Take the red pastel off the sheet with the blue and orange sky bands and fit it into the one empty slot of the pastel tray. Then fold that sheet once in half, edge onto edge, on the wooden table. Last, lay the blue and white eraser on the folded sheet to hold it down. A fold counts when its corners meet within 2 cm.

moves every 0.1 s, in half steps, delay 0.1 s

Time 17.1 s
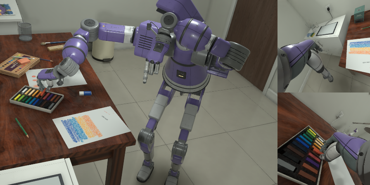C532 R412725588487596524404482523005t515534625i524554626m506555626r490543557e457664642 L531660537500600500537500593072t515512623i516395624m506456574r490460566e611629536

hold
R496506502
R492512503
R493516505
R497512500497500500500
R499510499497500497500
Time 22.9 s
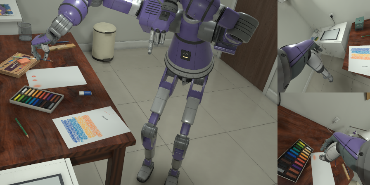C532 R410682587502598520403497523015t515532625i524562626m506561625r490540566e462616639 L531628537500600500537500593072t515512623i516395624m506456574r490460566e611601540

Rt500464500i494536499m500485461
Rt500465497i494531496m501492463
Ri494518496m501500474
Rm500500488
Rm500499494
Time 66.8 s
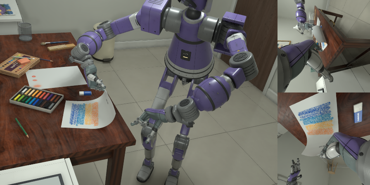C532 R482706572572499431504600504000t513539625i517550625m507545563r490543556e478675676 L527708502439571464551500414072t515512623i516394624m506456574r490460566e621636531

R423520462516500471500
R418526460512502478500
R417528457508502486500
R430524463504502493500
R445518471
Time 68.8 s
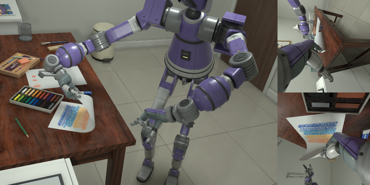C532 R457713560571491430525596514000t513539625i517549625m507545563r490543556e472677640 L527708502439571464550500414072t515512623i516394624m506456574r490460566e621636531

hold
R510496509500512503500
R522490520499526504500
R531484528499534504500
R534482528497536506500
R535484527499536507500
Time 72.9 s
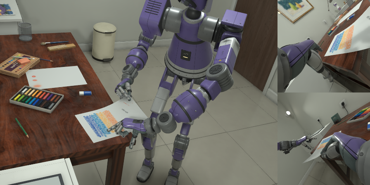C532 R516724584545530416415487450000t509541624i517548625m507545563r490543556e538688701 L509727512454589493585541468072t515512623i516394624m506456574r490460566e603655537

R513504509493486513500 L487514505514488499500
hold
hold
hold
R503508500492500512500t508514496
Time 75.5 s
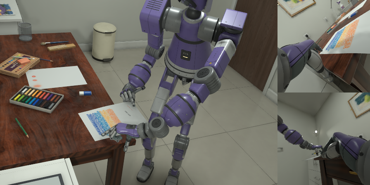C532 R523734587531520407447422466000t508541624i517547624m506545566r490542559e550700685 L503737516457590499587542476072t515512623i516394624m506456574r490460566e594664544

L500514500
L500508500
hold
hold
hold
Ri501495498
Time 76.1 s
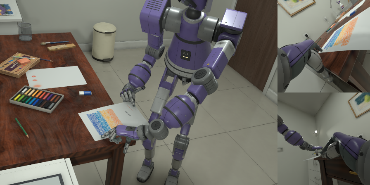C532 R523734587531520407447422466000t508541624i517547624m506545566r490542559e550700685 L503739516457590499588542476072t515512623i515394624m506456574r490460566e592667547

Rt508505499i500499499m500499502r500499502
Rt508497500i499508501m500499505r500499505
Rt508492500i498514502m500500506r500499506
Rt508492500i497518502m500500507r500499505
Rt506493500i497518501
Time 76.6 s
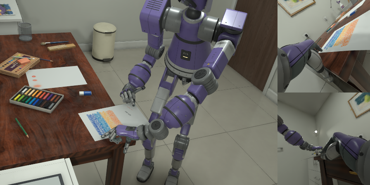C532 R523734587531520407447422466000t511537625i517550625m506544570r490541563e550700685 L503739516457590499588542476072t515512623i515394624m506456574r490460566e592667547

Rt501497500i499508499r500500502
Ri500500499r500500501
R500502500500502500500t499501500
R503506503499512504500e513500498
R504510504497520506500
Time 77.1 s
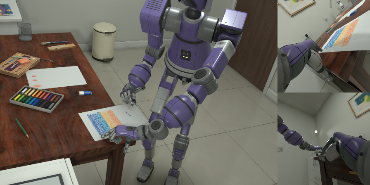C532 R523734587531520407447422466007t516531624i515563626m507544575r490540566e550700685 L503739516457590499588542476072t515512623i515394624m506456574r490460566e592667547

R506508503497516506500e520498496
hold
hold
Rt500503500i501497500
Rt500505500i501494500
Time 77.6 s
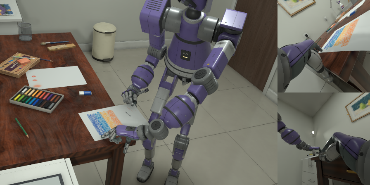C532 R523736587521519404447420473006t515532624i515562626m507544575r490540566e553700684 L503739516457590499588542476072t515512623i515394624m506456574r490460566e592667547

Rt500505500
Rt500505500i501494500
Rt500505500i501494500
Rt500505500i501494500
Rt500505500i501494499
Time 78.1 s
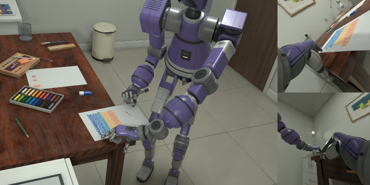C532 R523736587521519404447420473000t515539625i517554626m507544575r490540566e553700684 L503739516457590499588542476072t515512623i515394624m506456574r490460566e592667547

Rt500507499i501494498
hold
Rt500505499i500496499
Rt500507497i500491497m500500498r500500498
Rm500500497r500500497
Rt501508497m500500497
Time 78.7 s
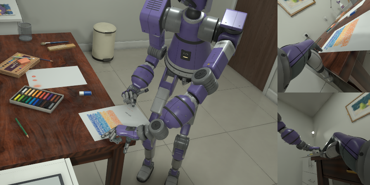C532 R523736587521519404447420473000t515540625i516553626m507544574r490540565e553700684 L503739516457590499588542476072t515512623i515394624m506456574r490460566e592667547

Rm500500497r500500497
Rm500500497r500500497
R499500501501502499500m500500497
R496492499507502487500m500500497r500501498e495490517
R494484497513500474500m500500497r500501498e486480536
R493480496517500467500e478474545
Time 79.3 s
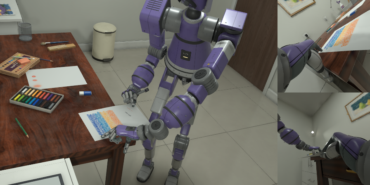C532 R523735587520520404444422472000t515540625i516553626m507544569r490540561e553699685 L503739516457590499588542476072t515512623i515394624m506456574r490460566e592667547

R493482496518500465500r500501499
R493482496518500465500
R493482496518502465500
R490482496517502467500
R491482495517502467500
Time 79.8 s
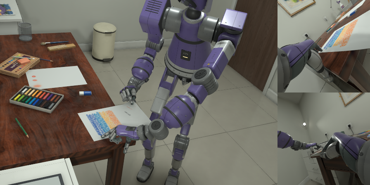C532 R521731586528528408424447461000t515540625i516553626m507544567r490542559e549693695 L503739516457590499588542476072t515512623i515394624m506456574r490460566e592667547

R491484495517502467500
R490486496517502467500
R490486496517500467500
R490486496518500465500
R491488495518502465500
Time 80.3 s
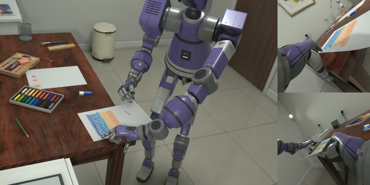C532 R519727585535531412413475457000t515540625i516553626m507544567r490542559e543688701 L503739516457590499588542476072t515512623i515394624m506456574r490460566e592667547

R491488495518502465500
R491488495517502467500
R488488495517504467500
R488488495517504467500
R487488493518504468500
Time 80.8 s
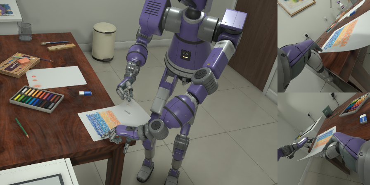C532 R517724584545533417411513457000t515540625i516553626m507544567r490542559e533685704 L503739516457590499588542476072t515512623i515394624m506456574r490460566e592667547

R487488493520504467500
R488488492518506465500
R487488493517506467500
R486488492518506468500e450498487
R484488491520506467500e447500484
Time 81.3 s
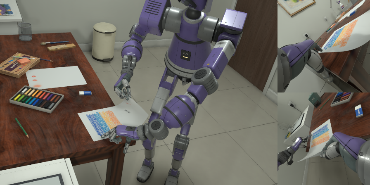C532 R514721582551531420418545466000t515540625i516553626m507544567r490542559e522684703 L503739516457590499588542476072t515512623i515394624m506456574r490460566e592667547

R484488491520508467500e451502479
R484488491518508468500e454502479
R484486491520508469500e454502477 L500500500
R481486491520508469500e451498474
R481486491518508468500
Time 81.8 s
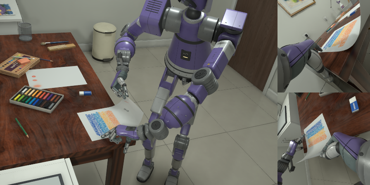C532 R510718580554530421433572481000t515540625i516553626m507544567r490542559e510685698 L503739516457590499588542476072t515512623i515394624m506456574r490460566e592667547

R480488490518506468500
R478486488518504465500
R475484488517502467500
R472482486515502465500
R470482483514500464500
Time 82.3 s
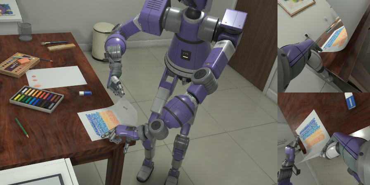C532 R506714578558526423454589496000t515540625i516553626m507544567r490542559e496682690 L503740516457590499588542476072t515512623i515394624m506456574r490460566e592667547

R465482482513498463500
R461482480511496464500
R459482479510496463500
R458484478510496463500
R455488475508494464500
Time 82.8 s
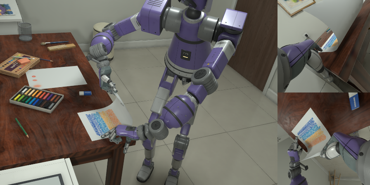C532 R497709573566514427488599507000t515540625i516553626m507544567r490542559e485679680 L503740516457590499588542476072t515512623i515394624m506456574r490460566e592667547

R448492471508494464500
R441496467511494464500
R430502463513496468500
R420508460516496477500
R417512457521498489500
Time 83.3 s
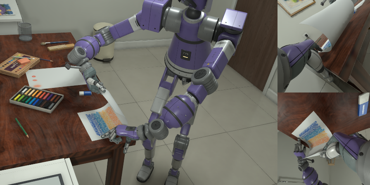C532 R485706567572499430516598515000t515540625i516553626m507544567r490542559e477680663 L503740516457590499588542476072t515512623i515394624m506456574r490460566e592667547

R419514455521498500500
R430514461520500508500
R446510470516500509500
R470506483510502507500
R487502493504502504500
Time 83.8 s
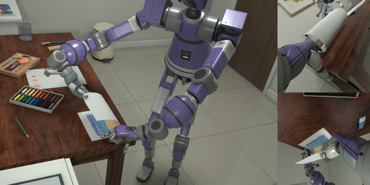C532 R465710556573508433520593532000t515540625i516553626m507544567r490542559e471676640 L503740516457590499588542476072t515512623i515394624m506456574r490460566e592667547

hold
hold
hold
hold
hold
L503490494
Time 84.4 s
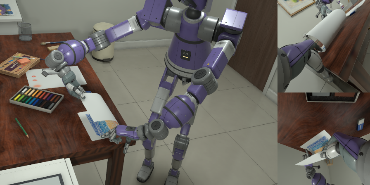C532 R463710555573510432518592534000t515540625i516553626m507544567r490542559e471675638 L503740516457590499588542476072t515512623i515394624m506456574r490460566e592667547

L507476487499502499500
L512462475492508500500
L516458474485514502500
L517452472478520504500
L517444472472522504500
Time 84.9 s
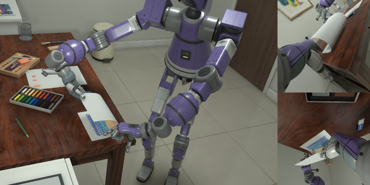C532 R463710555573510432518592534000t515540625i516553626m507544567r490542559e471675638 L506732512456590495585540467072t515512623i515394624m506456574r490460566e595662543

L515436478472524504500
L511430488472524504500
L507426498473524503500
L504424504470524503500
L498430514472524504500
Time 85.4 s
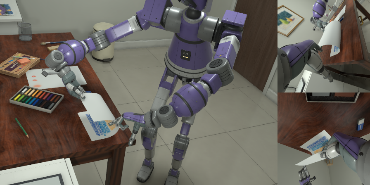C532 R463710555573510432518592534000t515540625i516553626m507544567r490542559e471675638 L508715508451585483575531441072t515512623i515394624m506456574r490460566e601648536

L487440529473524503500
L474456552473524503500
L462472574473524503500
L454488586475522504500
L449492591475522504500
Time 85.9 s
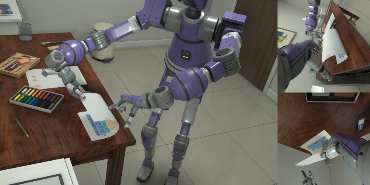C532 R463710555573510432518592534000t515540625i516553626m507544567r490542559e471675638 L504703517445579474561518423072t515512623i515394624m506456574r490460566e604635534

L447496593476520502500
L450498590479520502500
L459508577485514502500
L467516562489510500500
L477522546494506500500
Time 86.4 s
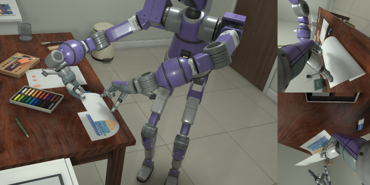C532 R463710555573510432518592534000t515540625i516553626m507544567r490542559e471675638 L490702540437572469546502411072t515512623i515394624m506456574r490460566e594631538

L482524535
L491516519
hold
hold
R500504500 L501504499e506512497
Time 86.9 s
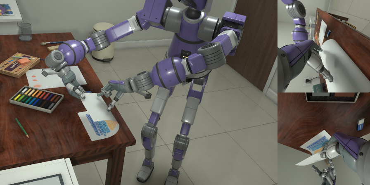C532 R463710555573510432518592534000t515540625i516553626m507544567r490542559e471675638 L487706547437571469544500410072t515512623i515394624m506456574r490460566e590633540

R499508501 L500510500
R497512500500500497500 L499516499
R497514500498500496500 L499516499
R497516500498500496500 L500520500
R496516499497500494500 L500520500
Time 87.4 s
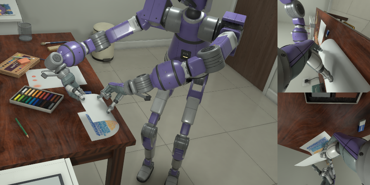C532 R463713555573508432520592533000t515540625i516553626m507544567r490542559e472676637 L487709547437571469544500410072t515512623i515394624m506456574r490460566e590637540

R494518500497500494500 L501522501
R493522499496502496500 L501524501e506528500
R494522500496502496500 L504524501
R496522499494500497500 L509522502
R496520499494500497500 L509518502
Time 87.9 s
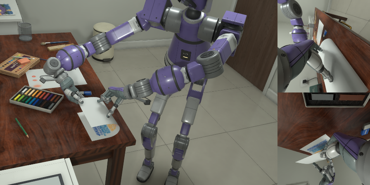C532 R461717555573503431524592530000t515540625i516553626m507544567r490542559e473677633 L488715547437571469544500410072t515512623i515394624m506456574r490460566e591643540

R497518500494500500500 L509520505
R499514499494500503500 L507518504
R497510500493500505500 L509518505
R499508499494500503500 L507514504
R500506500494500503500 L506512503
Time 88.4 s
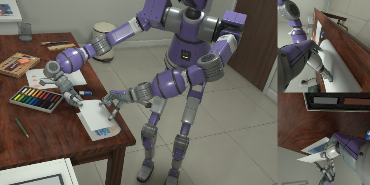C532 R461721555573500432523594524000t515540625i516553626m507544567r490542559e474678631 L490720548437571469544500410072t515512623i515394624m506456574r490460566e592646540

R500504500
hold
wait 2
L501502501
R500502500499500501500 L504506501
R500502500496500502500 L506510503500498500500
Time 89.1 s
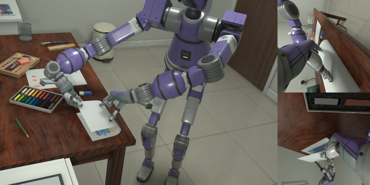C532 R461722555573500432522595523000t515540625i516553626m507544567r490542559e474679632 L490721548437571469544500410072t515512623i515394624m506456574r490460566e593647540

R500502500496500502500 L506510503
R501502499496500502500 L506510503500498500500
R501502499496500504500 L507512501500498500500
R500502500495500506500 L509512502
R499502501495502506500 L509512502500498500500
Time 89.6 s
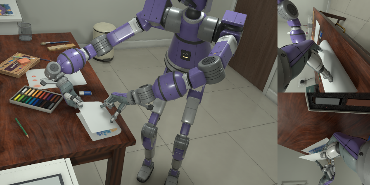C532 R461722555573499432520596520000t515540625i516553626m507544567r490542559e474679633 L492723549437571468545500411072t515512623i515394624m506456574r490460566e594649539

R500502500496502504500 L506510503500498500500
R500502500497500503500 L504508501500498500500
Lt501500500
hold
hold
